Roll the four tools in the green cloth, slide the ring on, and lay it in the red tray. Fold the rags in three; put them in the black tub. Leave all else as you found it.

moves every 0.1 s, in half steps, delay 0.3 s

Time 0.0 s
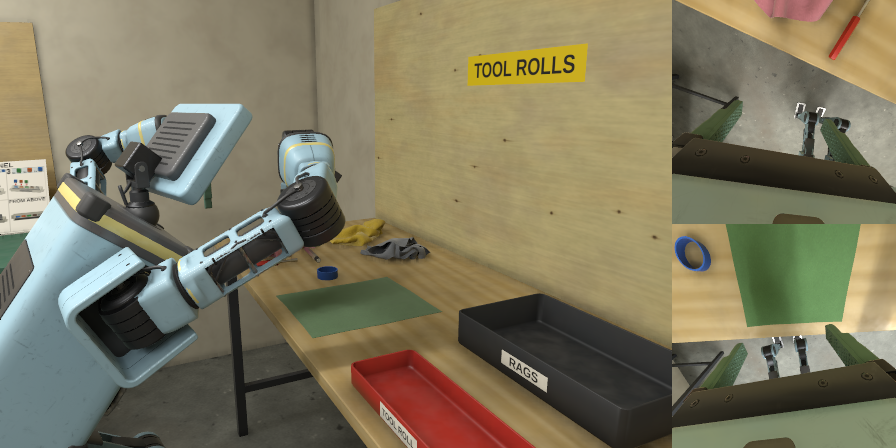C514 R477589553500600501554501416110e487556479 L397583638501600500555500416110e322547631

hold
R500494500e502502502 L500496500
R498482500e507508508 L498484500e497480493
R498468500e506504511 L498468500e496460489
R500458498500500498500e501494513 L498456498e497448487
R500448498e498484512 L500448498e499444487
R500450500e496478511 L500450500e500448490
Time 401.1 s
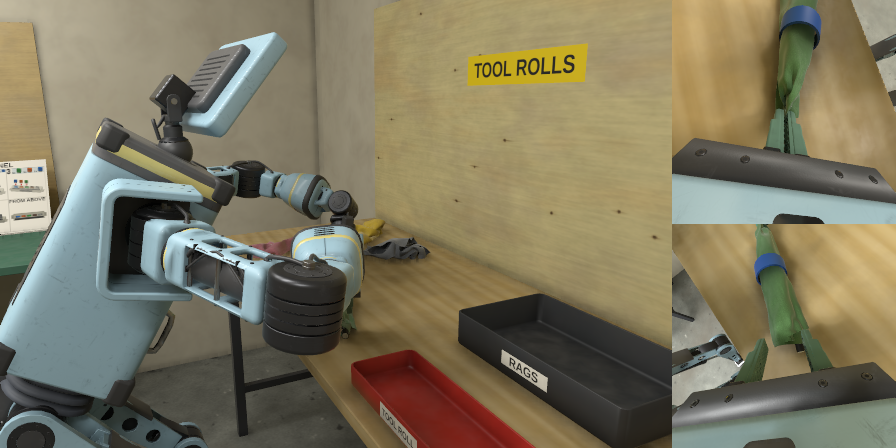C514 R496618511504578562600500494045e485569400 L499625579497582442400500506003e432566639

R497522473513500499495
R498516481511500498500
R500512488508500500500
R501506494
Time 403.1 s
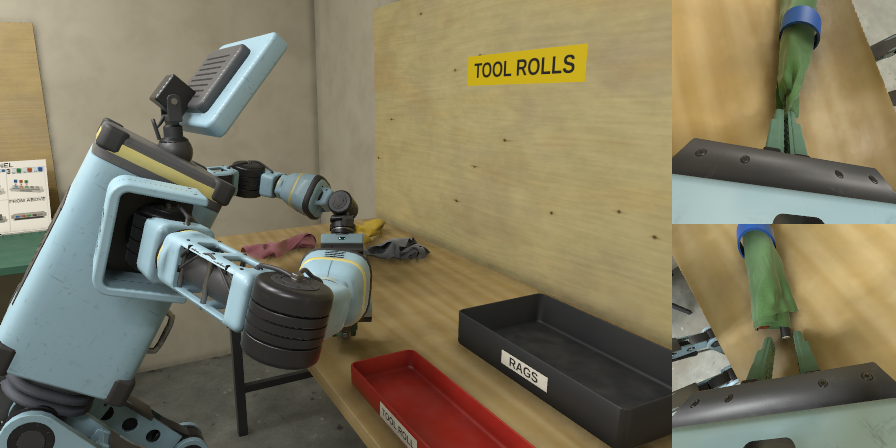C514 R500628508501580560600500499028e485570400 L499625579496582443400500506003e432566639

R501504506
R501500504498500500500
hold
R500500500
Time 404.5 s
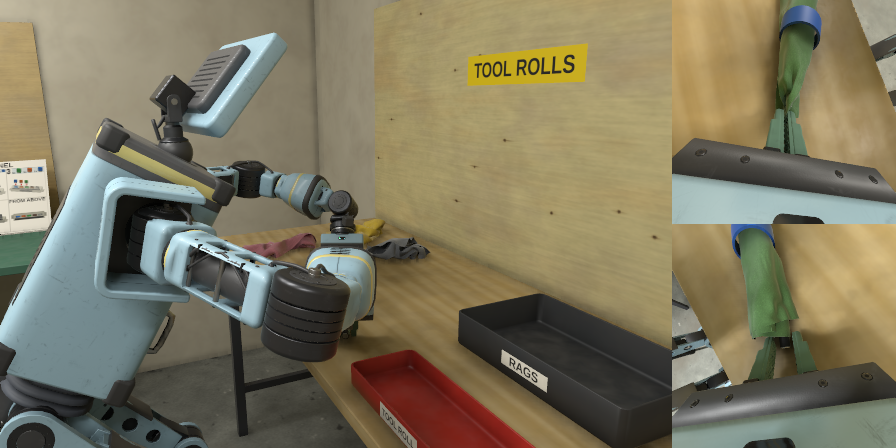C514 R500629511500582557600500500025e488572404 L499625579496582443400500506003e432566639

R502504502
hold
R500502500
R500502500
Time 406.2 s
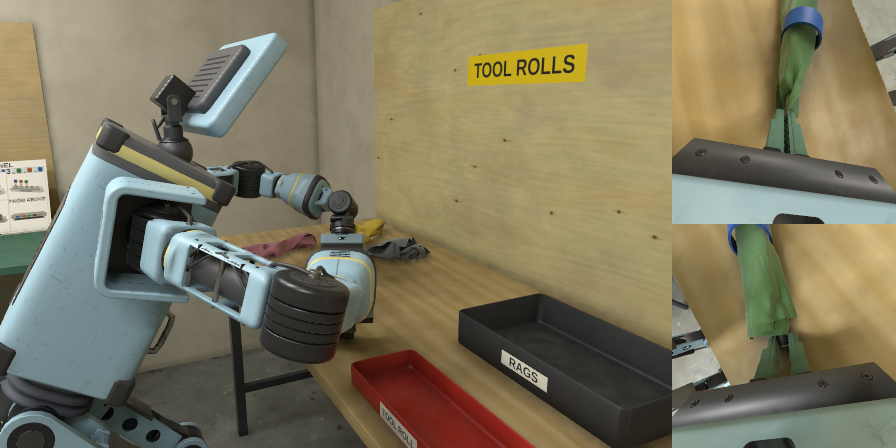C514 R500630510500582557600500500014e488572404 L499625579496582443400500506003e432566639

hold
hold
hold
hold
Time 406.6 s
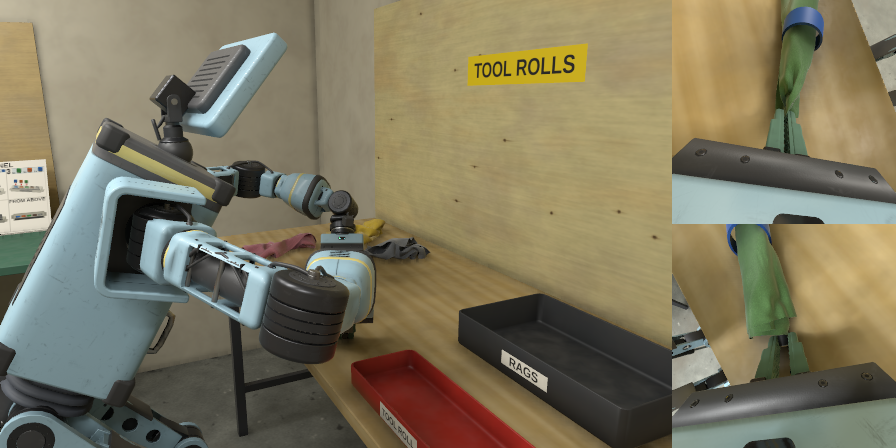C514 R500630510500582557600500500014e488572404 L499625579496582443400500506003e432566639

R500500500502498500500
R500500500504498501500
R500500500506498501500
R500500500506498501500
R500500498506498499500
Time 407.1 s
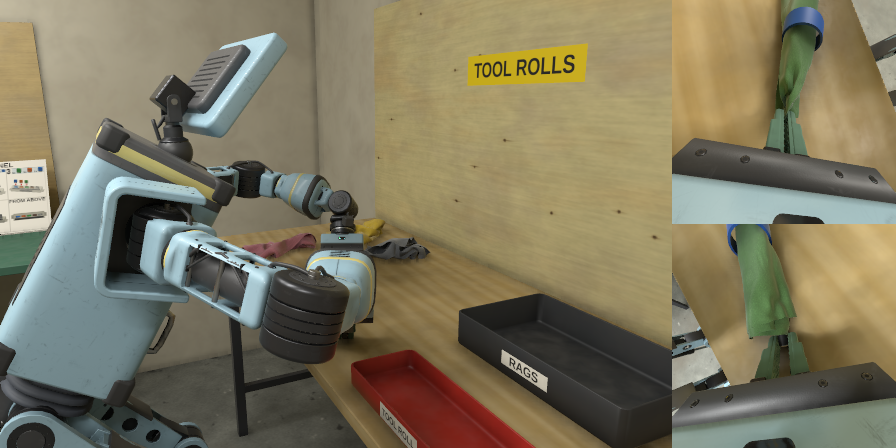C514 R500630510499582558600500501014e488572403 L499625579496582443400500506003e432566639

R500498498506498499500
R498498498506496501500
R500498500506496501500
R500498500504498499500
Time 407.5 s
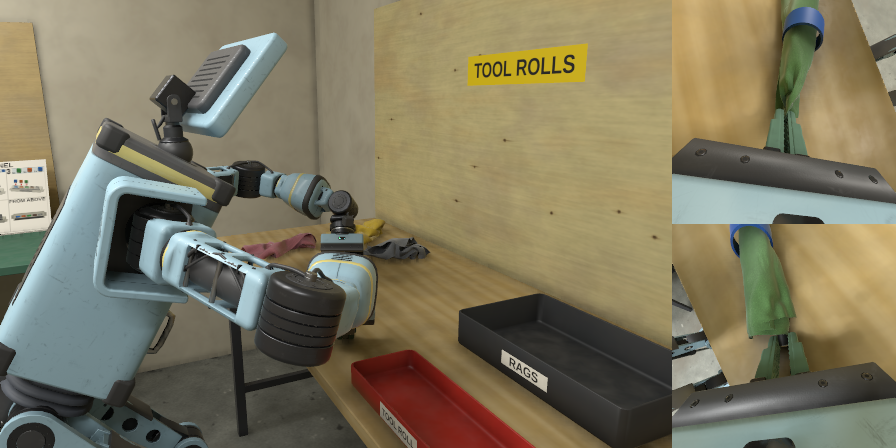C514 R500630510498579562600500503014e486572402 L499625579496582443400500506003e432566639

R500500500504498499500
hold
hold
hold
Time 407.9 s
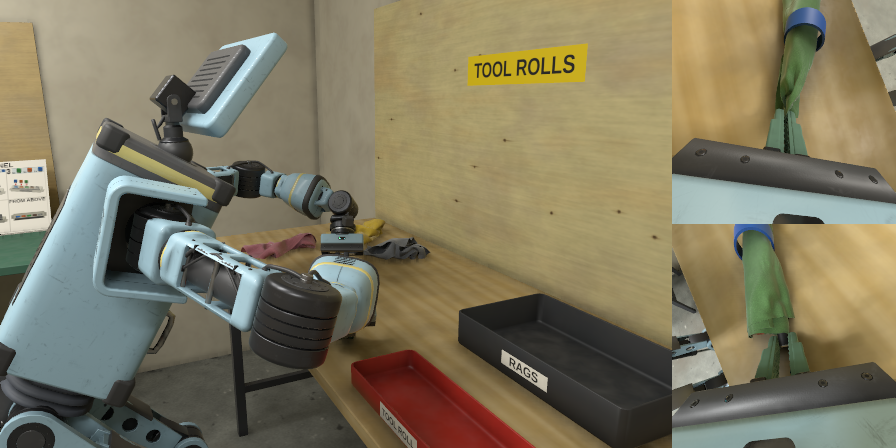C514 R500630510497577564600500504014e485572401 L499625579496582443400500506003e432566639

hold
L500504500e502494498
L500508500
L500510498
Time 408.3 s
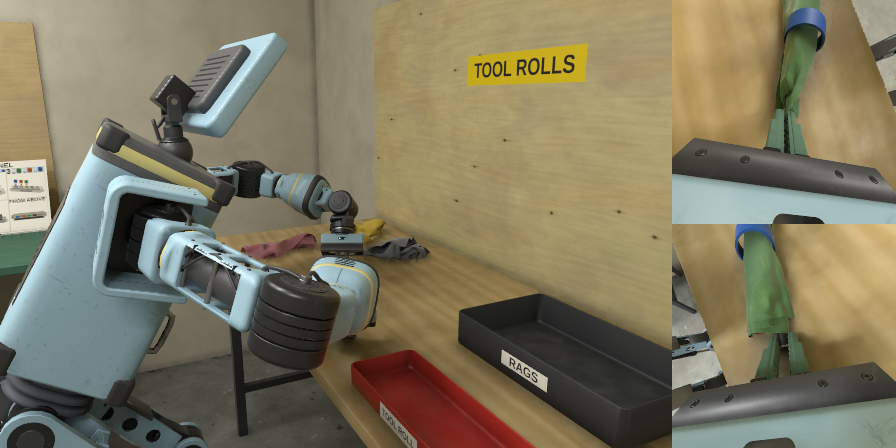C514 R500630510497576565600500505014e485572401 L499625579496582443400500506003e432566639

L498512498500500500514
hold
hold
hold
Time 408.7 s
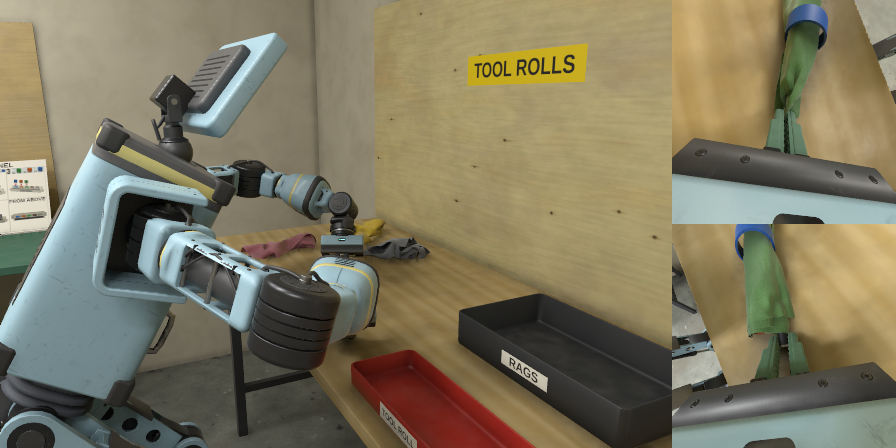C514 R500630510497576565600500505014e485572401 L499627578496582443400500506003e432566639

hold
hold
hold
hold
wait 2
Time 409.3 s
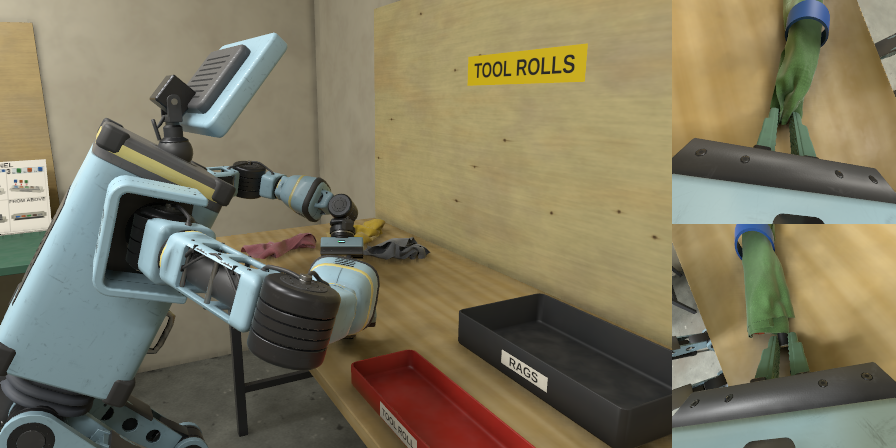C514 R500630510497576565600500505014e485572401 L499628578497582443400500506017e432566639

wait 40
L500500500500500500517
hold
hold
hold
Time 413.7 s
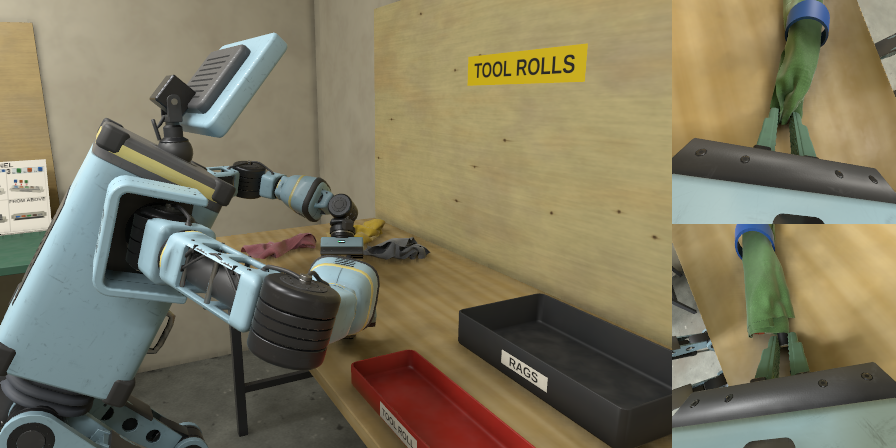C514 R500630510497576565600500505014e485572401 L499628578497582443400500506020e432566639

L500498500500500500512
L500490500502500500500
L500480500504500499512
L498470500506500499500
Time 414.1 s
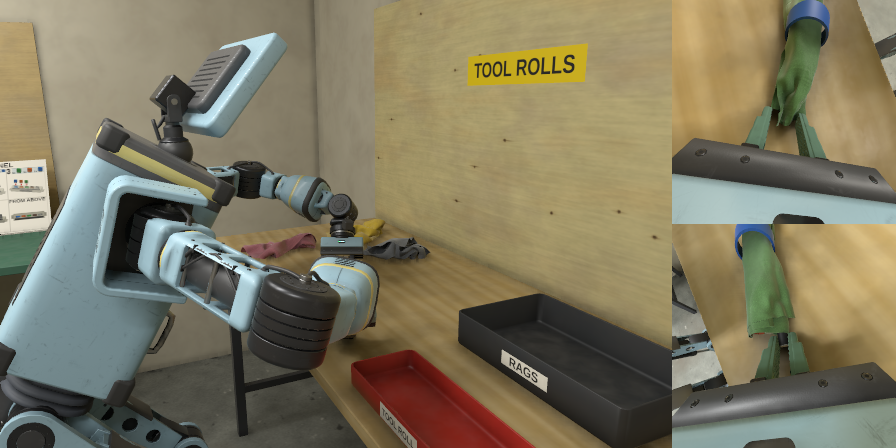C514 R500630510497576565600500505014e485572401 L499627578496582443400500506046e432566639

L498464502508500500512
L498462500510500500500
L497468495510500500500
L495480487510500500500e506470493
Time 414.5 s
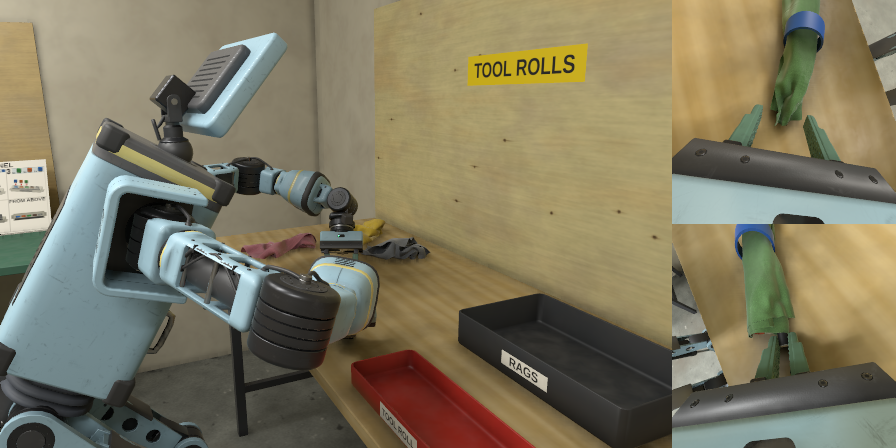C514 R500630510497576565600500505014e485572401 L499622578497584446400500506070e432562639

L494488472510500500503e511472488
L493490454510498500500e518476481
L494492440510498500500e524476474
L494494431511498498500e527472469
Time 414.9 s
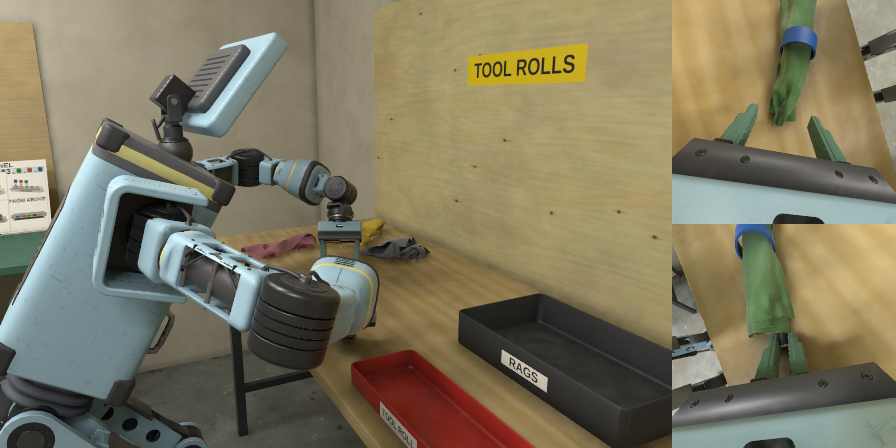C514 R500630510497576565600500505014e485572401 L498616574497589454400500506073e433556638

L494494431509496498503e530476463
L492496439508498500500e528480465
L494500450506498501500e525484466
L498506463504498499500
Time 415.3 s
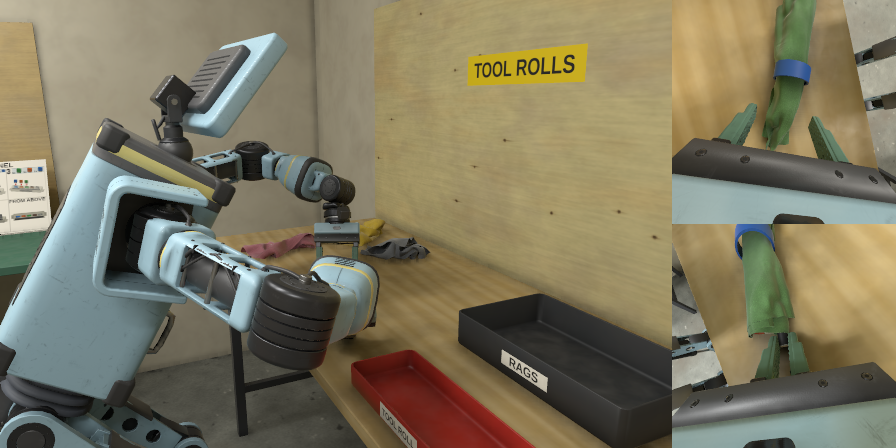C514 R500630510497576565600500505014e485572401 L497615561499592460400501504076e439551631

L498512471504500499500
L496522479
L498530481502500500500
L497534483502500500500
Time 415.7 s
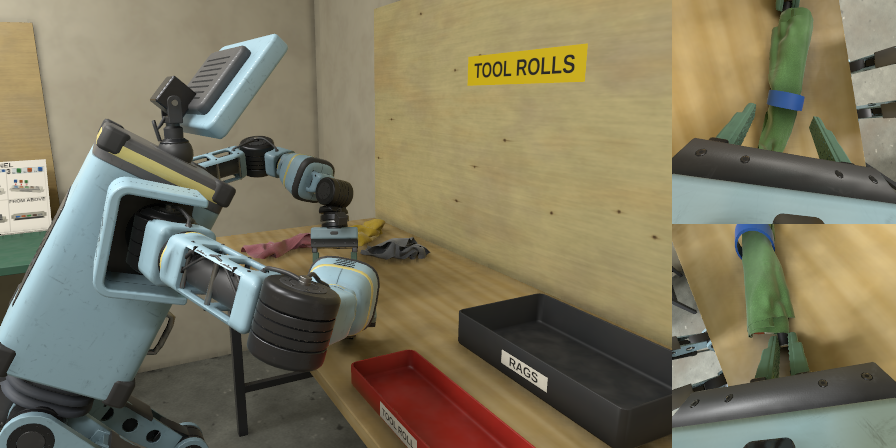C514 R500630510497576565600500505014e485572401 L496616553499593464400501503076e443548625

L499532485502500500497
L500528490
L500522492500500500494
L499512496
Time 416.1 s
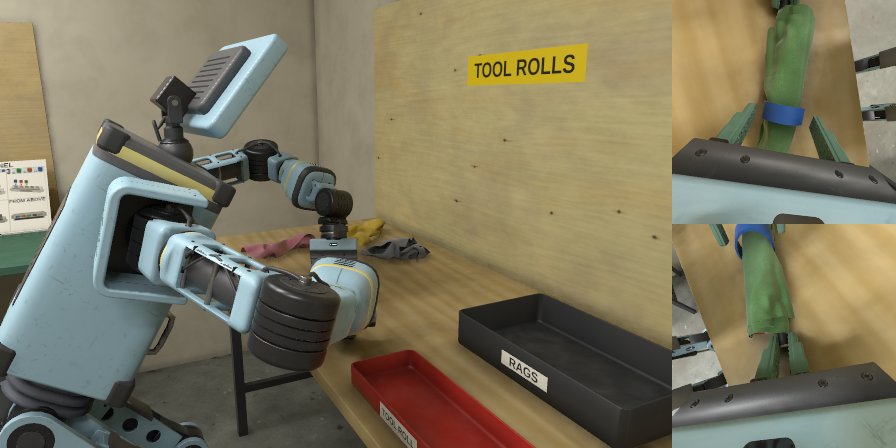C514 R500630510497576565600500505014e485572401 L495623549499594465400500503073e446551623

L500504498
hold
L500500500502500500494
hold
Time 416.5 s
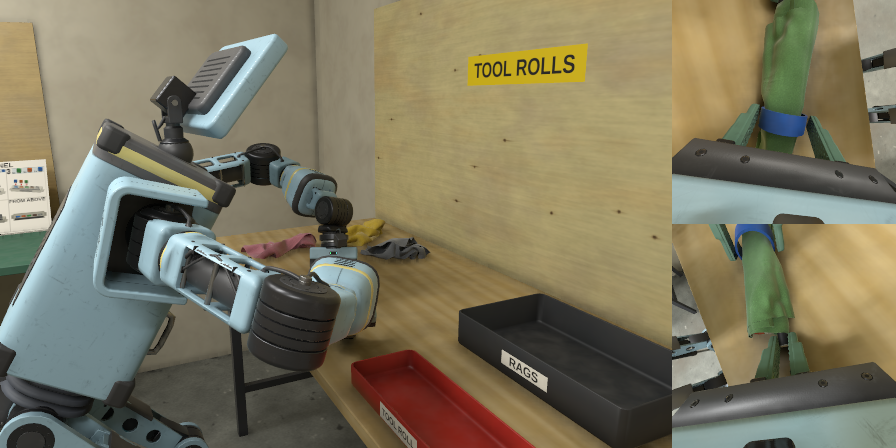C514 R500630510497576565600500505014e485572401 L495626548499594465400500503067e447553622

L500500500500500500494
hold
L500500500500500500494
hold
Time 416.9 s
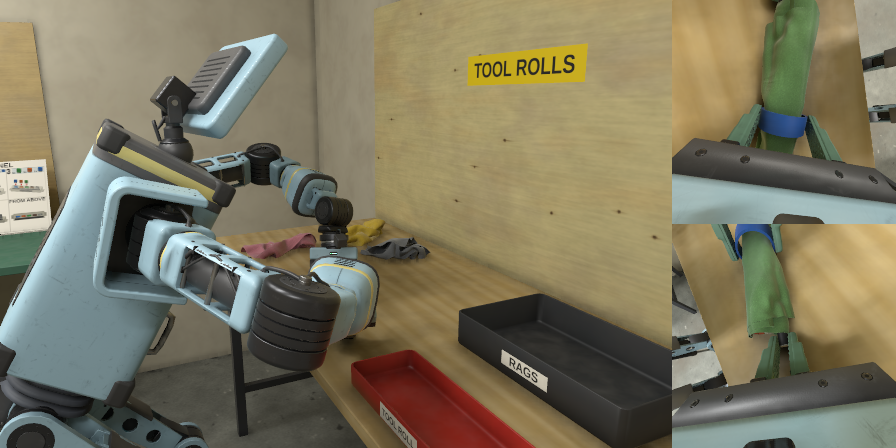C514 R500630510497576565600500505014e485572401 L495626548499594466400500503057e447553621

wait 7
L502502500
R500498500502500500500 L506502499
L508502500500498500500
R500500500 L508502500
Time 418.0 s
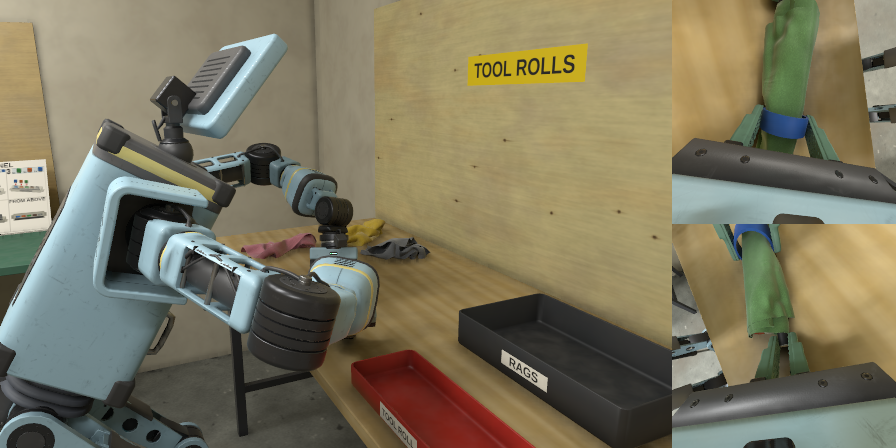C514 R500630510497576565600500505014e485572401 L495626548499594466400500503057e447553621

L508502500
R500500500502500500500 L506502499498498498500
L504502499e500494498
hold
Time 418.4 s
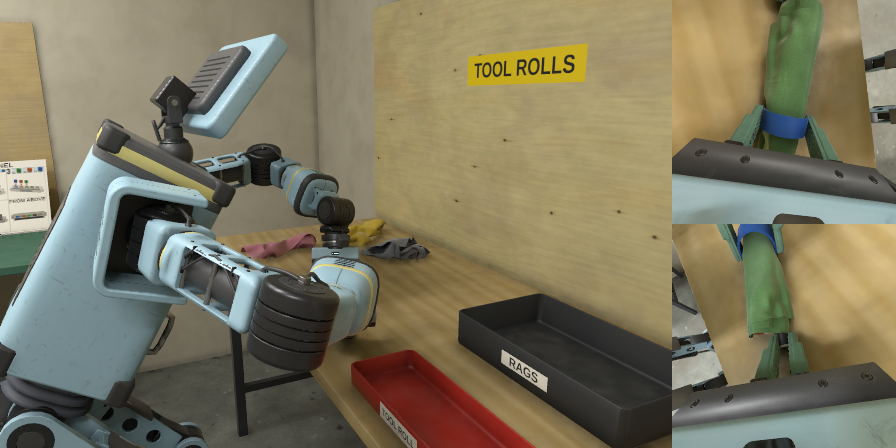C514 R500630510497576565600500505014e485572400 L497626548499594466400500502057e448554620

hold
hold
R500500500
hold
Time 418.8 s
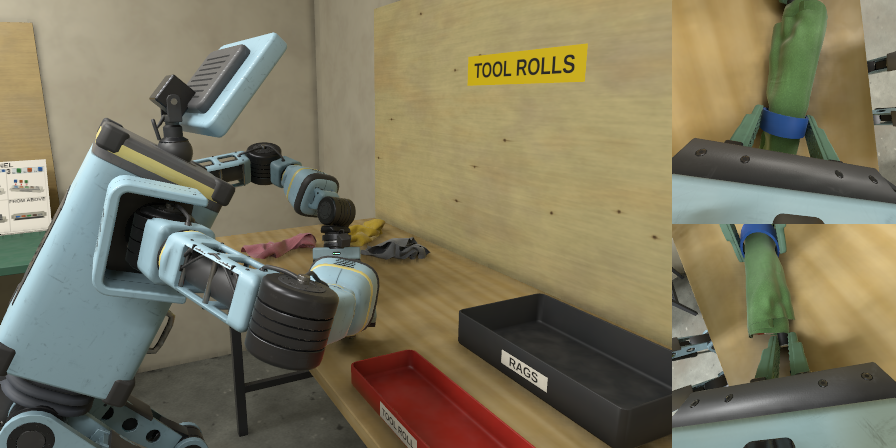C514 R500630510497575566600500505014e485572400 L497626547500594466400500501057e448553620

hold
R500500502
R499500504
R499500506
R500498508
R500498508
R500500508
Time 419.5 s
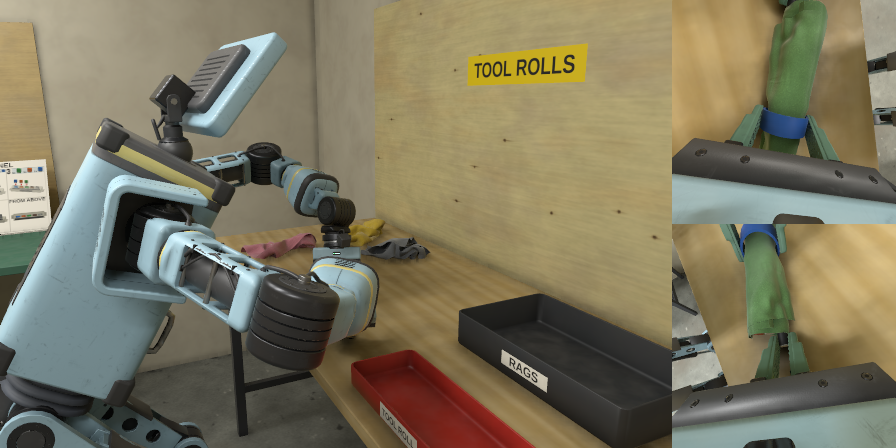C514 R500630511497575566600500505014e485572401 L497626547500594466400500501057e448553620

R500500508
R498500508
R500500500 L500500500
hold
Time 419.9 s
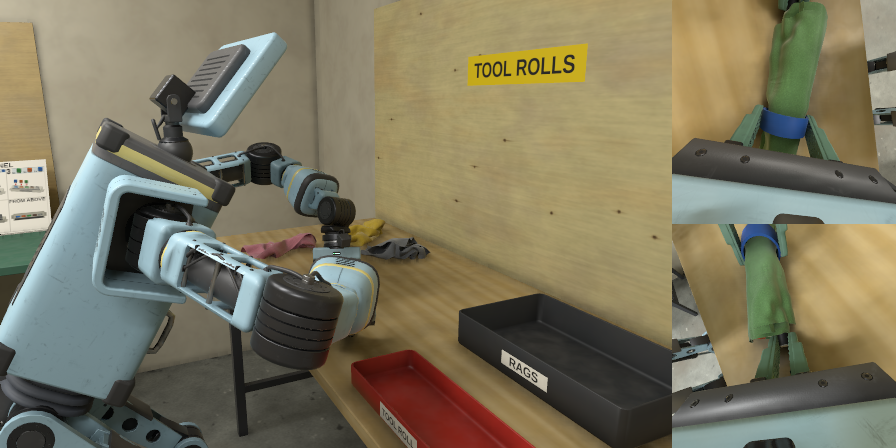C514 R500630512497575566600500505014e486573402 L497626547500594466400500501057e448553620

hold
hold
hold
hold
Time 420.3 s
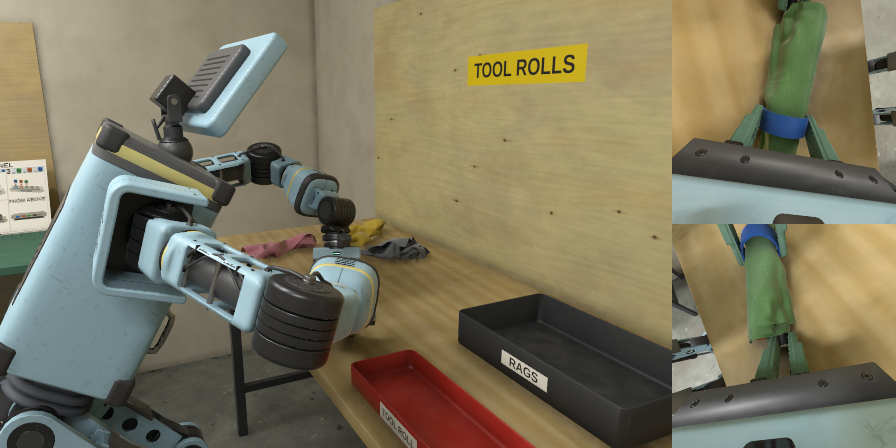C514 R500630512497575566600500505014e486573402 L497626548500594466400501501057e447553620

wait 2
R500500502
R499500504
R499498506
R498498508
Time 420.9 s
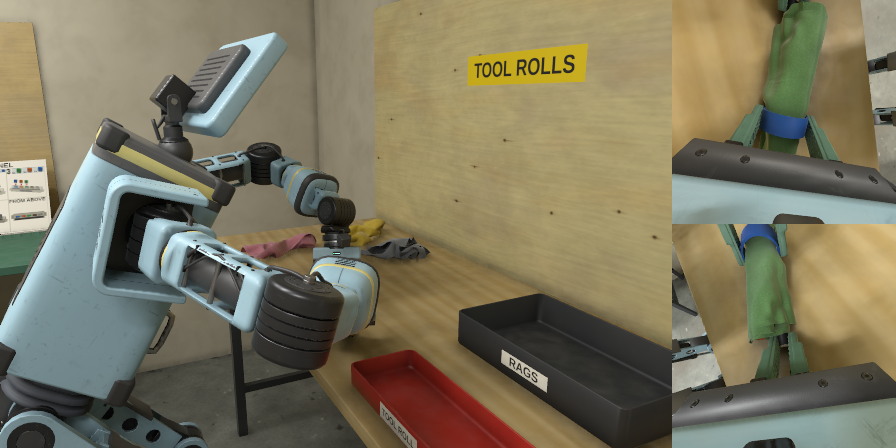C514 R500630512497575566600500505014e486573402 L497626548500594466400500501057e447553620

R498498510
R500500498 L500500500500500500500
hold
hold
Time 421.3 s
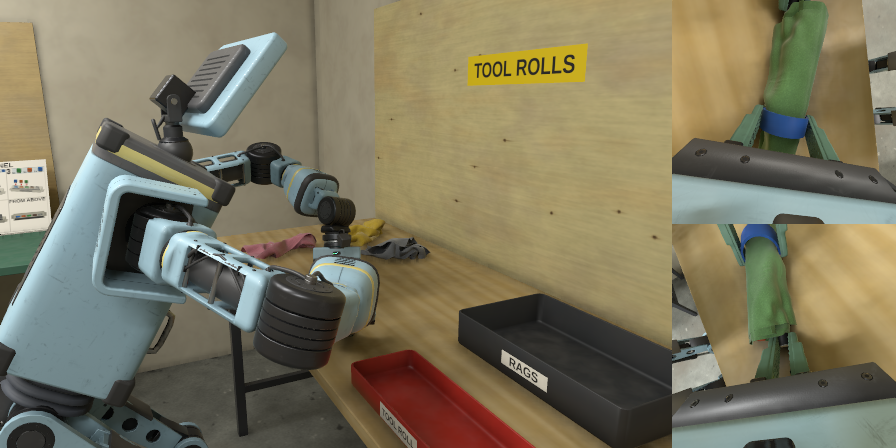C514 R500630513497576565600500505014e487573403 L497626548500594466400501501057e447552620

hold
L500500500
hold
hold
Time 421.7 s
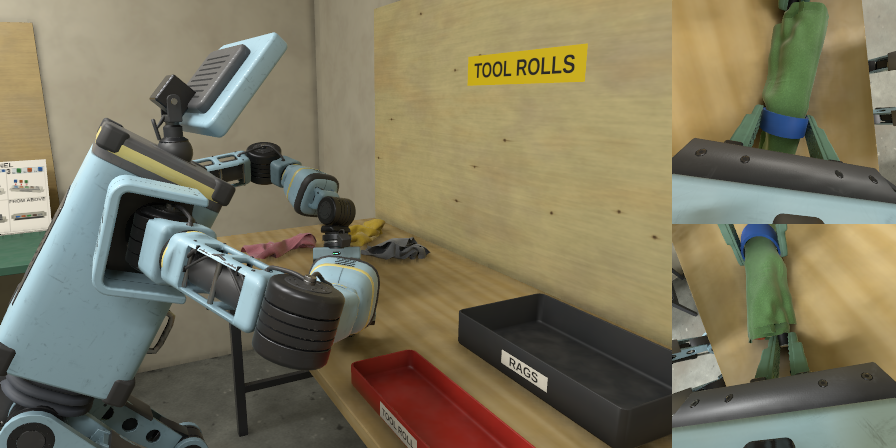C514 R500630512497575566600500505014e486573402 L497626548500594466400500501057e447552620

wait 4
R500500502
R499500504
hold
R499498504
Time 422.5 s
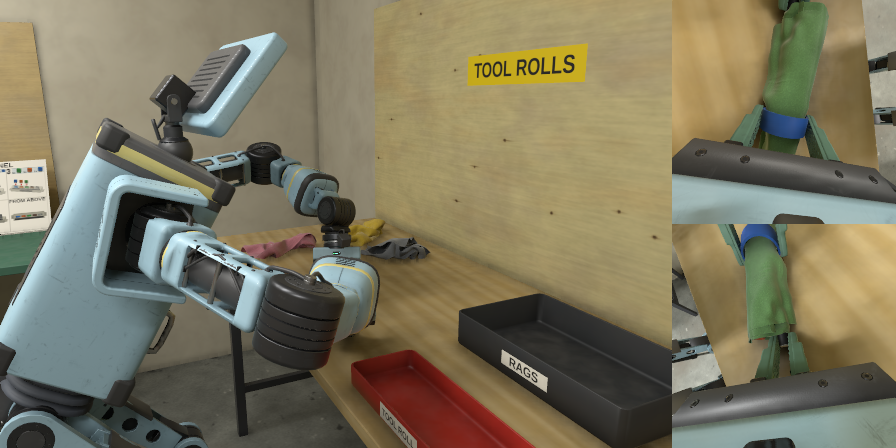C514 R500630513497575566600500505014e486573402 L497626548500594466400500501057e447552620

hold
hold
hold
R500500502
hold
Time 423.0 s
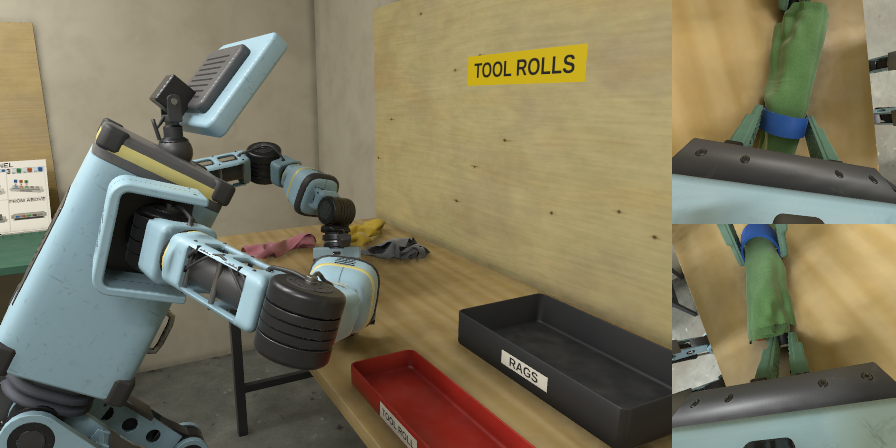C514 R500630513497575566600500505014e487573403 L497626548500594466400500501057e447552620

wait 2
R500500500
R500500498
R499500494
R499500494
R501500496
R500500498502500500500 L502500500
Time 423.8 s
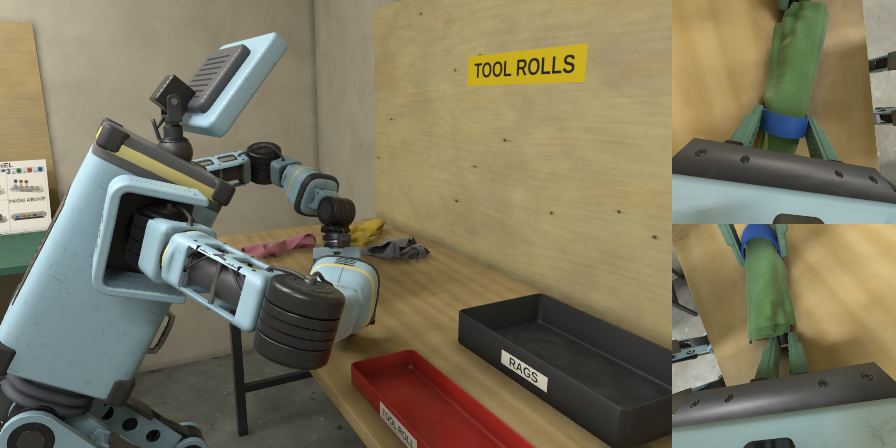C514 R500630512497575566600500505014e486573402 L497626548500594466400500501057e447552620

R500498498504498501500 L506500499
R500498498504498499500 L506500499
R502498500504498499500 L506500499
R500498502504498501500 L506500499
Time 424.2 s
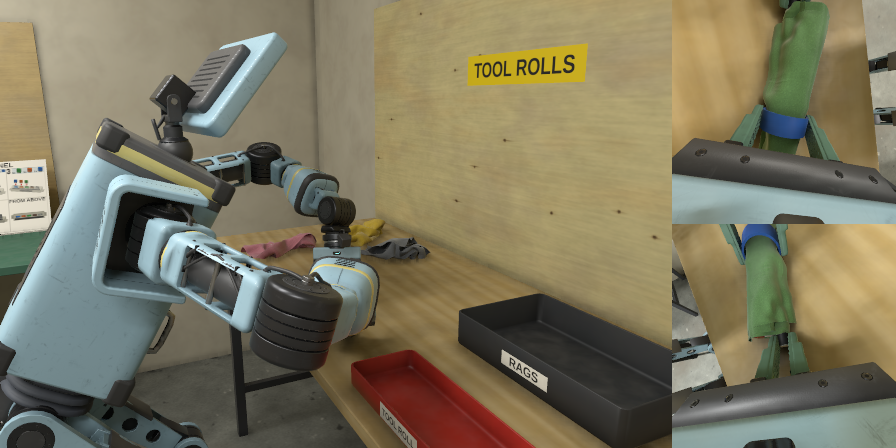C514 R500630512496574567600500506014e485573401 L498626548500594466400500501057e448553620

R500496500504498501500
R500498500504498499500 L504500501
L502500500
hold
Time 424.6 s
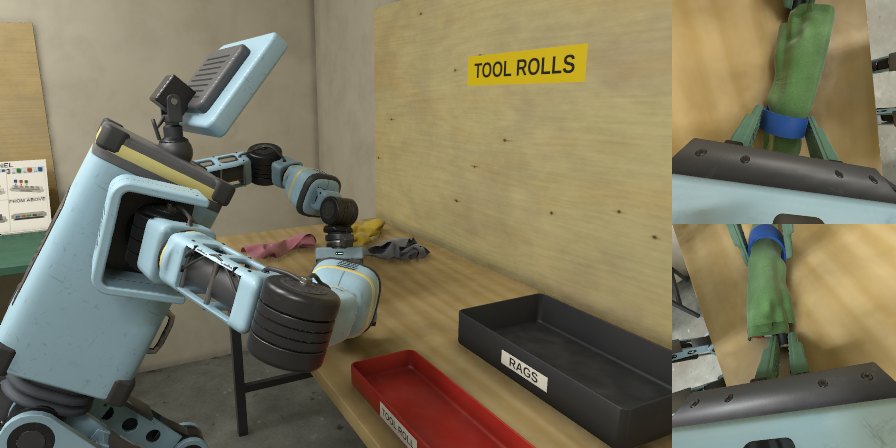C514 R500629512495572569600500507014e485573401 L499626548500594466400500501057e448553619

hold
hold
R498498502
hold
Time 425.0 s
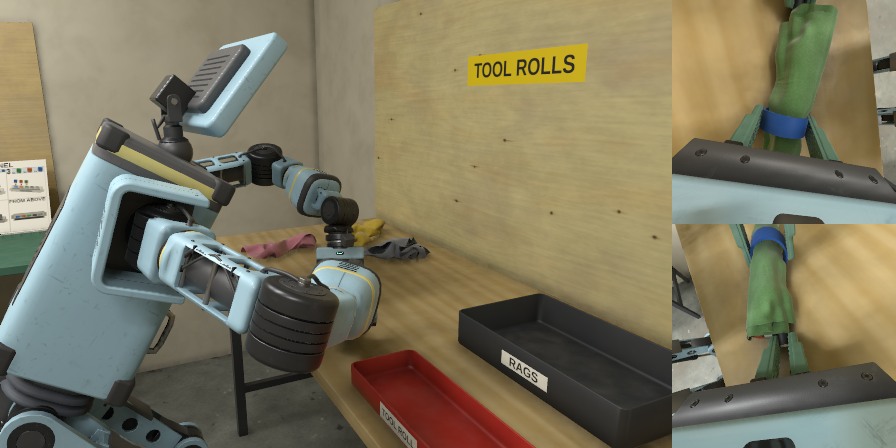C514 R500629512495572570600499507014e485573400 L499626548500594466400500501057e448553619

R499500504
R501500506
R501500506
R499498506
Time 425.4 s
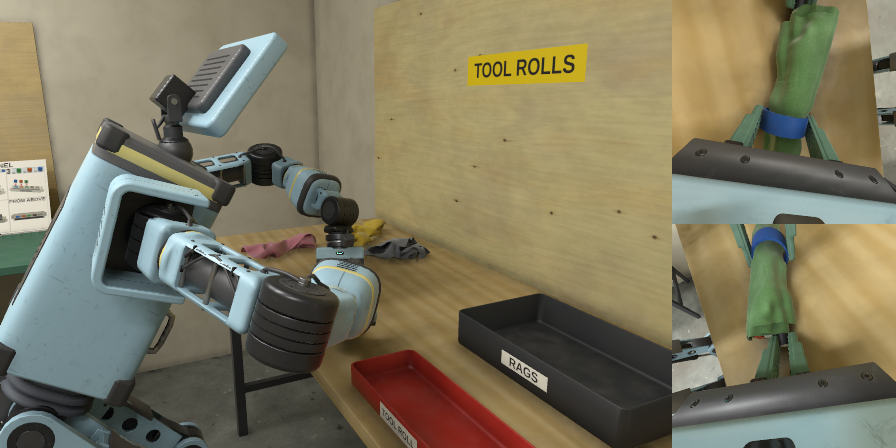C514 R500629512495572570600499507014e485573401 L499626548500594466400500501057e448553619

R498498508
R498500508
R500500508
R500500508
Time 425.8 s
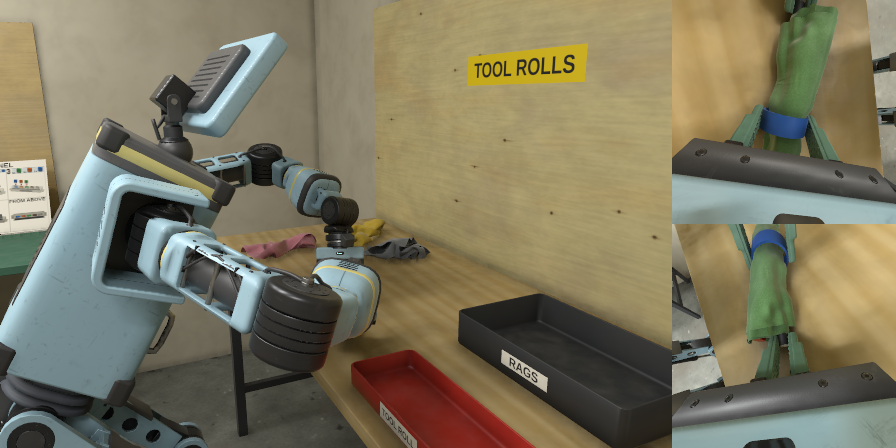C514 R500629514495572570600499507014e486573402 L499626548500594466400500501057e448553619

R499500506
R499500506
hold
hold
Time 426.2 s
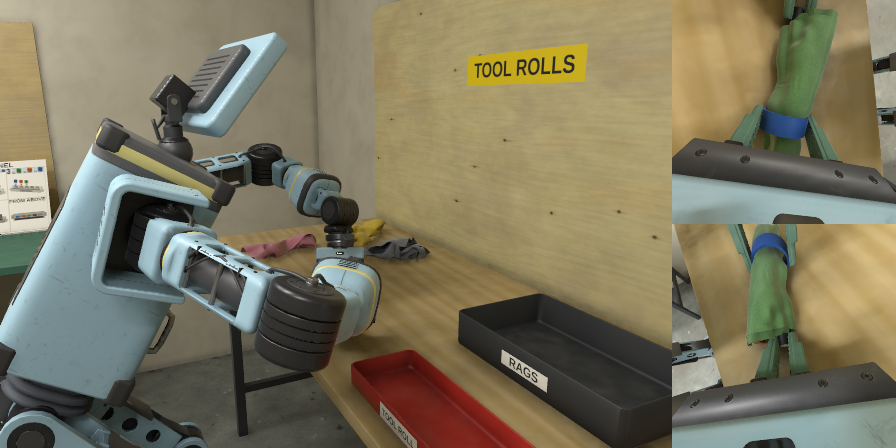C514 R500629515496572569600499507014e487574403 L499626548500594466400500501057e448553619

hold
R500500500498502502500
R498500498496504501500
R497500495494504501500 L498500500
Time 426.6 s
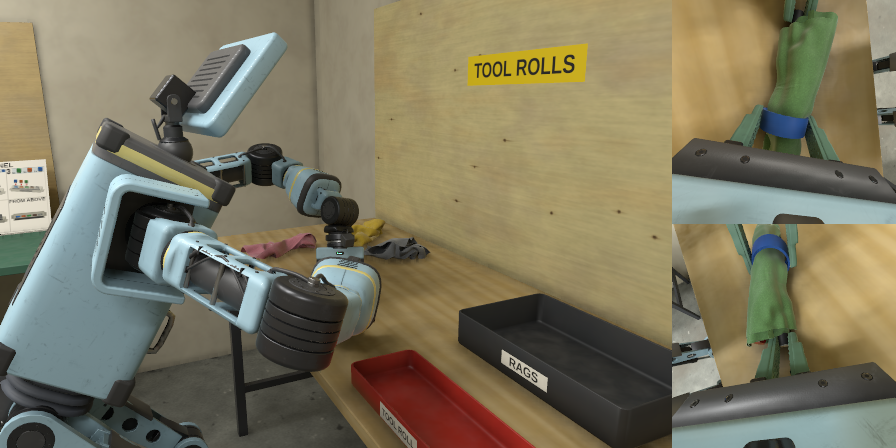C514 R500629516496572569600499507014e487574403 L499626548500594466400500501057e448553619

R497502493494506501500
R497502493494506501500 L498500500
R497502493494504501500 L498500502
R497502493494502499500 L496500501
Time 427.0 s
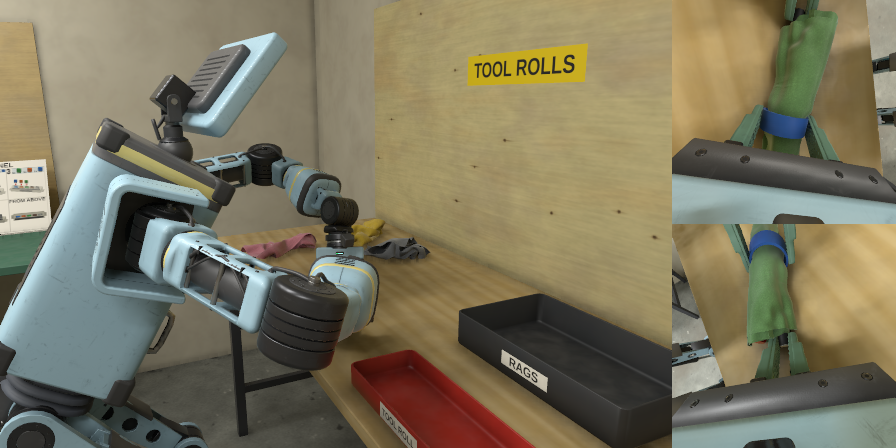C514 R500629515497575567600500504014e487574404 L499626548500594466400500501057e448553620

R499502496494502499505
hold
R500500500500502502510
R500500500500502500507
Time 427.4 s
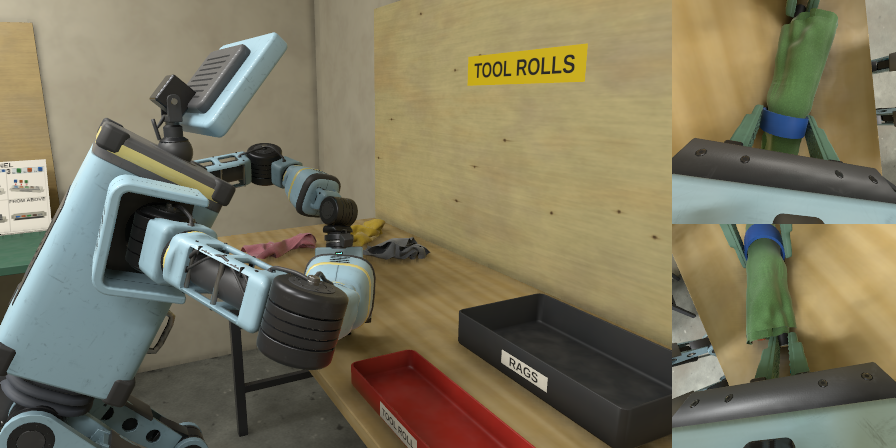C514 R499630514499577564600500501014e487573403 L498626548500594466400501501057e448553620

R500500498500500500500
R499500494502500500500
R500500488504502501500
R498498481506502499500
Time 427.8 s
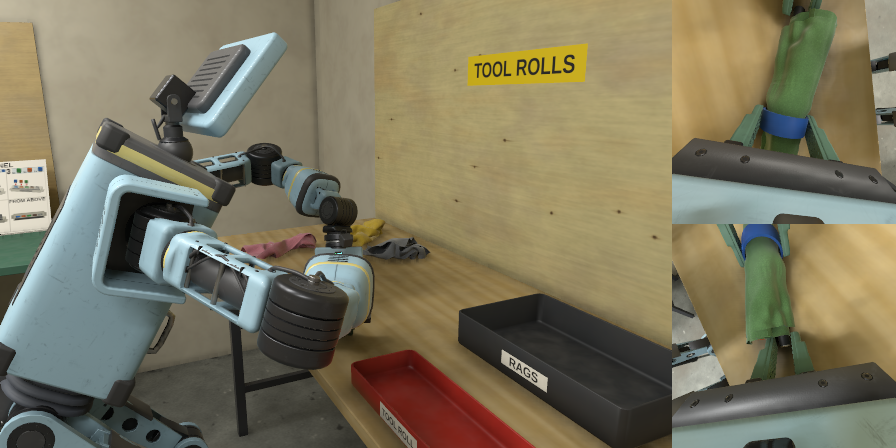C514 R499630513499577563600500501021e487573403 L498626548500594466400500501057e448553620

R497498477508504500500
R497498477508504500500
R495498483508502500496
R494498489508502500500
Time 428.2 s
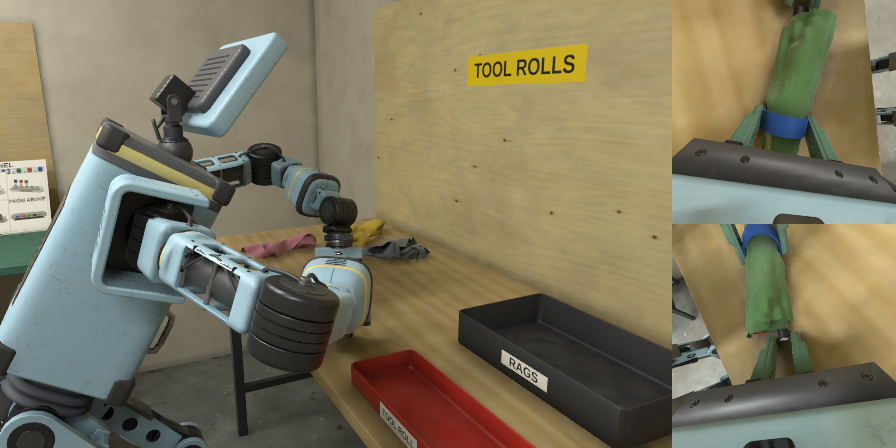C514 R499629509501574567600500498021e483572399 L498626548500594466400500501057e448553620

R493500492508502500497
R493500496508502500500
R493500496506502499496
R493500496506502501500
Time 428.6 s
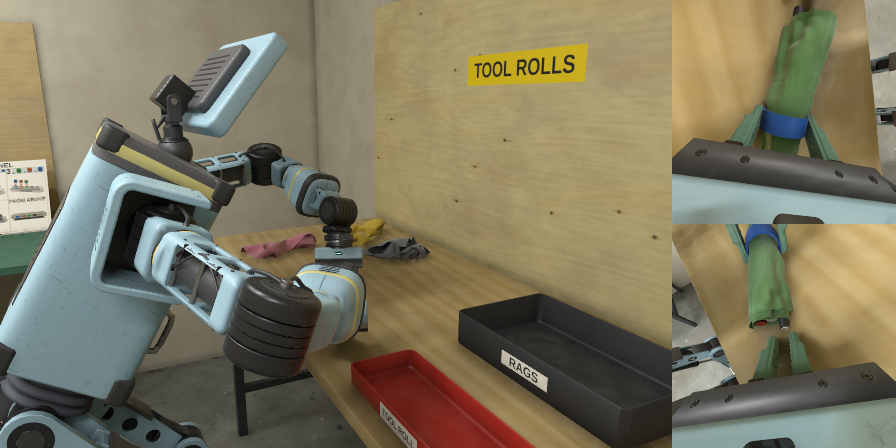C514 R498629507502570571600500497014e478571395 L498626548500594466400500501057e448553620

R495502497506500501500
R494500499504500499500
R496500499504500499500
hold
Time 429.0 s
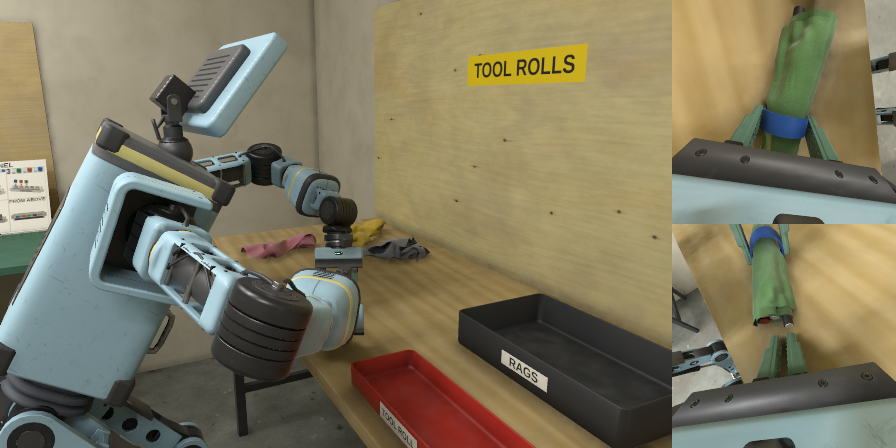C514 R496629506503567575600500496010e476571393 L498626548500594466400500501057e448553620

R500500498500500500503
R500500500500500500503
R500500500500500500503
R500500500500500500496
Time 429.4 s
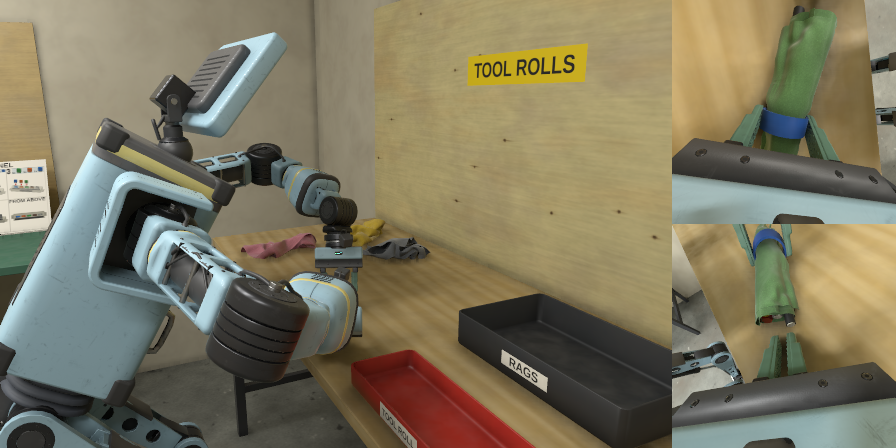C514 R496629506503565576600500496010e476571393 L498626548500594466400500501057e448553620

hold
hold
hold
R500500502
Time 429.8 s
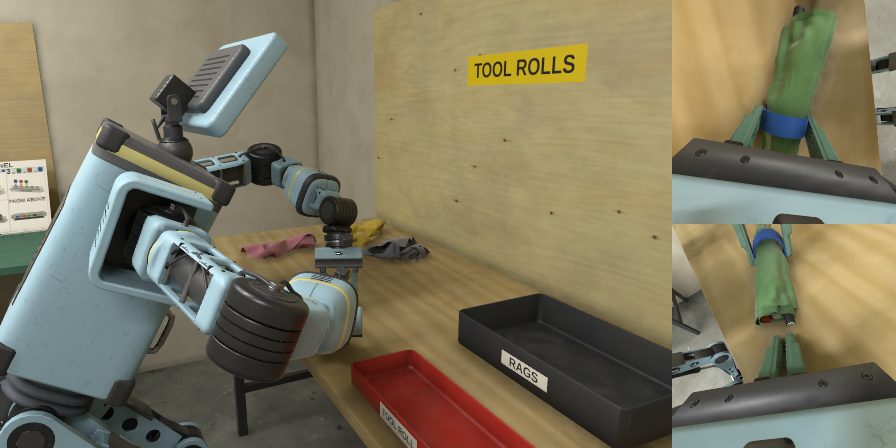C514 R496629506503565576600500496008e476571393 L498626548500594466400500501057e448553620

R499500504500502500500
R499500506500502502505
R498500510
R500500512500502500500
R498502512
R498502512
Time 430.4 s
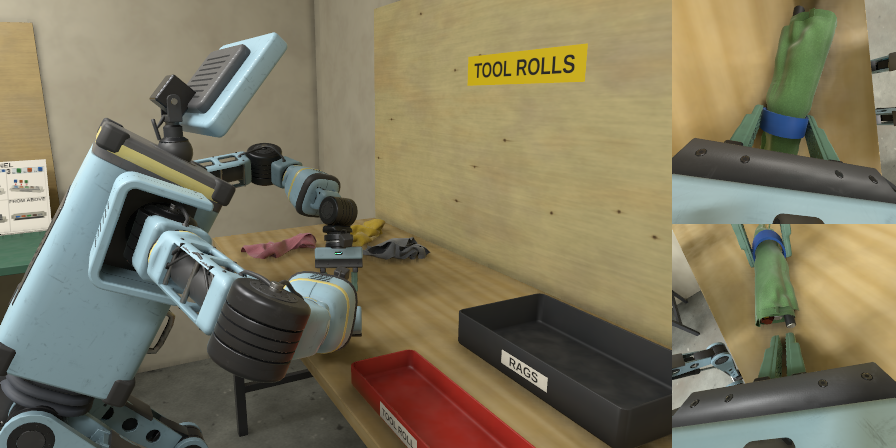C514 R496629507504565576600501495013e477571394 L498626548500594466400500501057e448553620

R500500510
R500500510500500500503
R500500510
R500500510500500500497
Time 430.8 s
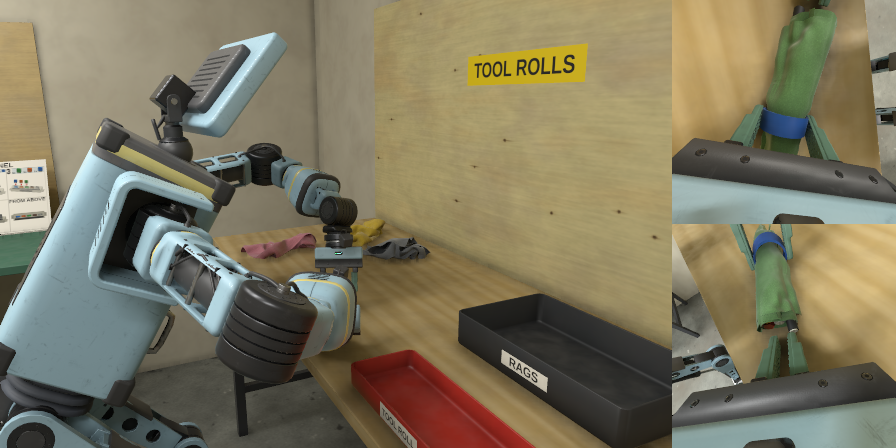C514 R495629510504565576600500494013e479573395 L498626548500594466400500501057e448553620

R500498510
R500498512
R501500513
R502502511
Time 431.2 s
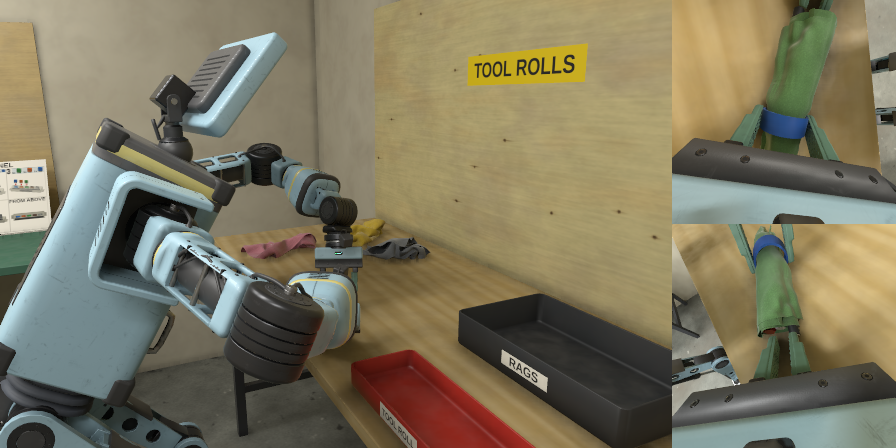C514 R495629512504565575600500494012e480574397 L498626548500594466400500501057e448553620

R500502508
R500502510
R502502511
R502502509
